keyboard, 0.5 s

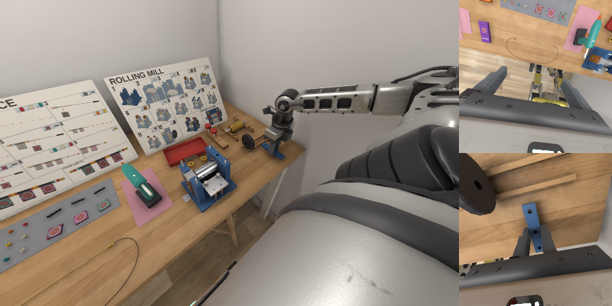R 178 437 440, 0 100 0, 77 0 64, 21. L -353 112 18, 0 100 0, 76 0 64, 110. Base. Head -40 46. Camera 464, 0 72 69, 100 0 0

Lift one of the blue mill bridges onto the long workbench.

R> f11 x21
